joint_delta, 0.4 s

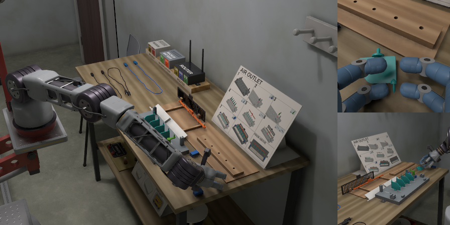R joints 66 76 37 51 82 -23, 793 -610 16, 65 42 -63, 54 -84 0, 14, tips 18 -15 131, 18 15 130, -18 15 130, -18 -15 130. Torso joints 323. Base. Camera 175 -1574 980, 37 77 -52, 90 -44 -1

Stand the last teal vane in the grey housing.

R500496509501498497499t500500500i500500500m500500500r500499500 B500500500
